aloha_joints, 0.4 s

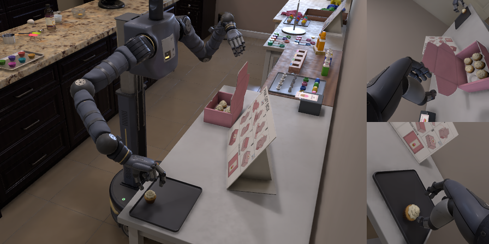R joints 135 107 -141 67 133 -53 -92, 404 -679 83, 32 -9 -94, 82 52 23, 55, tips 15 12 124, 24 82 126, 6 82 125, -10 40 66, -21 39 60. L joints 11 43 25 139 90 -85 -31, 399 237 277, 47 -20 -86, -32 87 -38, 32, tips 15 -23 124, 21 -70 125, 4 -71 125, -12 -71 121, -28 -73 109. Torso joints 741. Base. Camera 928 -1557 964, -36 78 -52, 90 43 3
[0.193, 0.750, 0.431, 2.418, 1.569, -1.490, -0.548, 0.33, 0.015, -0.023, 0.124, 0.021, -0.070, 0.125, 0.004, -0.071, 0.125, -0.012, -0.071, 0.121, -0.028, -0.073, 0.109, 2.350, 1.868, -2.460, 1.170, 2.318, -0.922, -1.600, 0.58, 0.015, 0.012, 0.124, 0.024, 0.082, 0.126, 0.006, 0.082, 0.125, -0.010, 0.040, 0.066, -0.021, 0.039, 0.060, 0.741, 0.000, 0.000, 0.000]

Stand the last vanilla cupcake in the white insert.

[0.199, 0.754, 0.428, 2.419, 1.569, -1.490, -0.542, 0.34, 0.014, -0.023, 0.124, 0.021, -0.070, 0.125, 0.004, -0.070, 0.125, -0.012, -0.071, 0.121, -0.028, -0.073, 0.109, 2.598, 1.971, -2.552, 1.124, 2.137, -1.001, -1.588, 0.58, 0.015, 0.012, 0.124, 0.023, 0.082, 0.126, 0.006, 0.082, 0.125, -0.010, 0.040, 0.066, -0.021, 0.039, 0.059, 0.739, 0.000, 0.000, -0.001]
